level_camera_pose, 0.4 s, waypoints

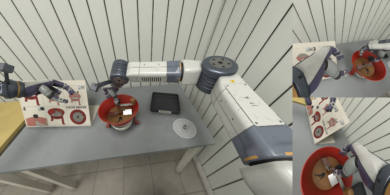R -181 389 419, 0 100 0, -71 0 70, 61, tips 19 9 125, 24 85 126, 7 85 125, -10 40 66, -22 39 59. L -361 320 365, 64 76 8, 12 0 -99, 45, tips 15 -17 124, 24 -77 126, 6 -77 125, -10 -40 66, -21 -39 59. Base. Camera 1395, 0 67 74, 100 0 0
R455597355500600500429500570061t500500500i500500500m500500500r500500500l500500500 L410580341564576508512500401045t500500500i500500500m500500500r500500500l500500500 B500500500

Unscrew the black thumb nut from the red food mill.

R460597353500600500429500570063t496499500i501500500m500500501 L410580342564576508512500401045m501500500l501500500
